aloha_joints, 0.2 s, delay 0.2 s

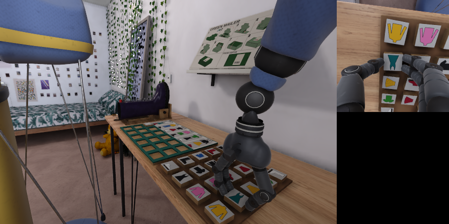R joints 74 88 -122 118 -46 -21 29, 368 -594 777, 1 0 -100, 14 99 0, 44, tips 0 -34 176, 15 33 177, -15 33 178. Torso joints 850. Camera -17 -719 1083, 66 71 -23, 74 -68 4
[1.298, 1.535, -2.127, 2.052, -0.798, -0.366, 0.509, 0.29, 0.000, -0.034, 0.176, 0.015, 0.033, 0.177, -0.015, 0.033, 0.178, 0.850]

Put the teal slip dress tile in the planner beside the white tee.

[1.317, 1.521, -2.070, 2.151, -0.906, -0.405, 0.631, 0.19, 0.000, -0.013, 0.170, 0.015, 0.016, 0.173, -0.015, 0.016, 0.174, 0.850]
